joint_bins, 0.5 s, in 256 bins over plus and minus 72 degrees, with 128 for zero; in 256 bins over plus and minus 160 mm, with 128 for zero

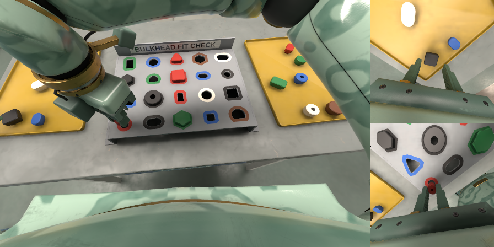R joints 113 -12 -83 98 -119 114 100, 331 134 84, 0 1 -100, -45 -89 -1, 18. L joints 108 95 -83 124 139 -123 15, 376 440 65, -1 -1 -100, -84 -55 2, 50. Torso joints 198. Base. Head -2 66. Camera 190 -1 357, 41 -2 -91, -4 -100 0

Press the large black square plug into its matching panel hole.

128 127 127 127 128 127 128 0 127 129 127 128 126 130 126 115 128 128 128 128 128 128
